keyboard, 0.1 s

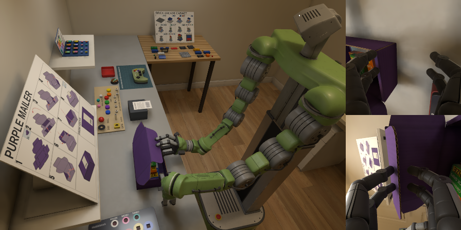R 10 825 665, -96 -18 -21, -18 98 -4, 22, tips 19 -23 146, 18 15 145, -18 15 145, -18 -23 146. L 66 923 492, -9 91 41, 18 42 -89, 95, tips 18 55 147, 18 -56 147, -18 -56 147, -18 55 147. Base. Camera 1767, 7 68 73, 99 -11 0

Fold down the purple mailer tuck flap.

R> a2 f3 z13 L> x15
